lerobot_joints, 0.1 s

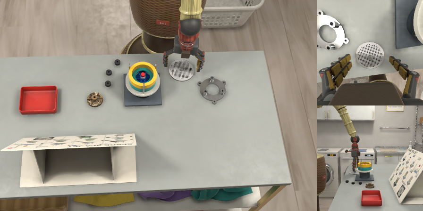R joints -15 8 44 104 0 24 10, 456 115 37, -1 0 -100, 9 -100 0, 121. Torso joints 260. Base. Camera 1419 79 1522, -46 -2 -89, -14 99 5
{"j1.pos": -14.9, "j2.pos": 7.9, "j3.pos": 44.2, "j4.pos": 104.0, "j5.pos": 0.2, "j6.pos": 24.1, "j7.pos": 9.5, "grip.pos": 92, "t1.pos": 260.4, "forward.pos": 0.0, "left.pos": 0.0, "turn_left.pos": 0.0}

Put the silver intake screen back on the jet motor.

{"j1.pos": -14.9, "j2.pos": 7.9, "j3.pos": 44.4, "j4.pos": 104.0, "j5.pos": 0.3, "j6.pos": 23.6, "j7.pos": 9.3, "grip.pos": 92, "t1.pos": 260.4, "forward.pos": 0.0, "left.pos": 0.0, "turn_left.pos": 0.0}
